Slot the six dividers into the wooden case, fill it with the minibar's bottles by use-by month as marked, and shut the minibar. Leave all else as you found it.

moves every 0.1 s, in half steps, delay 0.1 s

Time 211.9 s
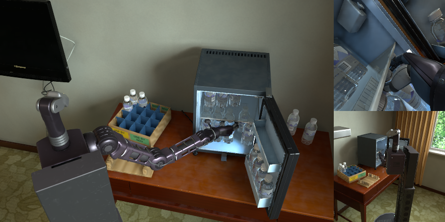C540 R576798578539508592592500461041t512512605i520566605m505566605r492534556l482533550e479795514

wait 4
R498498498
hold
hold
hold
Rt500505500i500495500m500495500
hold
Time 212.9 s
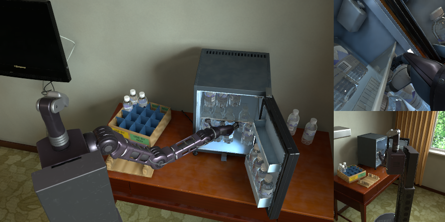C540 R576798578539508592592500461041t512513605i520566605m505566605r492534556l482533550e479795514

Rt500505500i500495500m500495500
Rt500504500i500495500m500495500
Rt500504500i500495500m500495500
Rt500504500i500494500m500495500
Rt500499500i500496500m500495500
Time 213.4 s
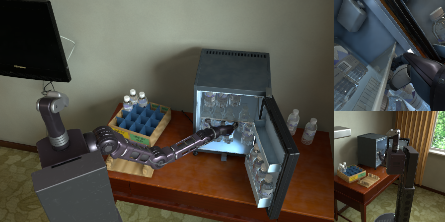C540 R576798578539508592592500461026t513519605i520558606m505557605r492534556l482533550e479795514

Ri500499500m500495500
Rt500506499i500496499m500499499
Rt501516497i499494498m500497498r500500498l500500498
Rt501518496i499492498m500496498
Rm500494498r500500497l501500498
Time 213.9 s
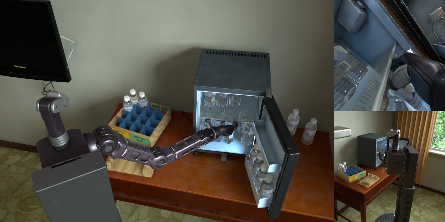C540 R576798578539508592592500461023t513520605i520556606m505555605r492534554l482533549e479794514

R497496491i499491498l501501498
R498490475i499490497r500500498
R497488457t501516496m500494498r500500498l500500498
R498490441t502518495i499490497m500493497r500500498l500500498
R498492431t503520494i499490497m500492497r500500498
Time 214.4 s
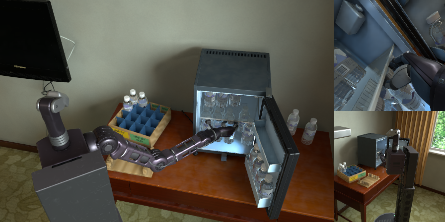C540 R577796570539509592592500461022t511521604i520555605m505555605r492534551l482533546e479797507

R498494429t505520494i498490497r500500498l500500498
R494494426i498489497r500500498
R489496423r499501498l500501498
R477496421498498500500
R460492422494494501500e484502400
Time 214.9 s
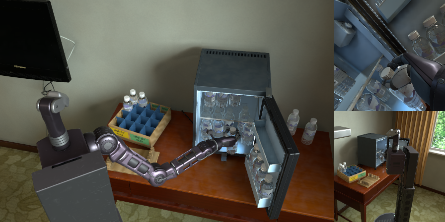C540 R575796551538509592592500462020t512522604i520556605m506555605r492534548l482534543e478801488

R437486441494486501500e482494389
R413480477498472500500m499491496r500501499
R397480509502464500500
R391478520504460501500
R391478522502464500500
